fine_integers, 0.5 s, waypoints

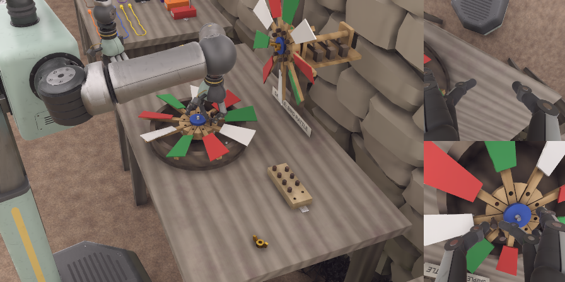R 550 -54 109, -2 7 -100, -45 89 7, 15, tips 0 -17 144, 23 79 144, 0 15 146, -23 78 144. L 362 322 142, 1 -6 -100, -24 97 -6, 65, tips 0 42 145, 23 -103 129, 0 -41 146, -23 -102 129. Base. Camera -103 -1148 1049, 40 66 -63, 86 -51 1
55041,-5416,10921,7249,-30521,-1135,1494,0,-1746,14425,2303,7944,14395,0,1518,14620,-2303,7849,14432,36186,32201,14172,3806,-31152,1007,6521,0,4219,14476,2303,-10284,12900,0,-4071,14647,-2303,-10231,12919,0,0,0

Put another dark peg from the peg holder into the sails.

56779,-13664,12836,7488,-30464,-1087,2182,0,-2091,14424,2303,10160,13028,0,1896,14622,-2303,10136,13045,36179,32179,14187,3807,-31154,992,6560,0,4175,14474,2303,-10278,12908,0,-4105,14649,-2303,-10197,12966,2,7,-3
